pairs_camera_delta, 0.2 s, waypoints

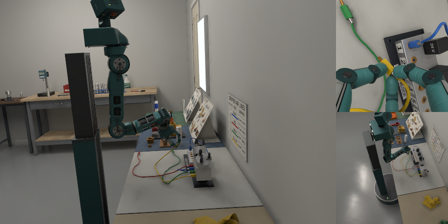R 50 197 1738, 53 73 42, 69 -9 -72, 9, tips 0 -17 152, 9 5 150, -9 5 150. Base. Camera 646, -6 -98 -20

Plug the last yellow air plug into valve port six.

position x=+26 y=-5 z=-50 rotation rx=-14.3 ry=-4.7 rz=-12.7 grip=-9 thumb thumb_x=+0 thumb_y=+0 thumb_z=+0 index index_x=-13 index_y=-8 index_z=-8 middle middle_x=+12 middle_y=-8 middle_z=-8 | base forward=+0 left=+0 turn_left=+0.0
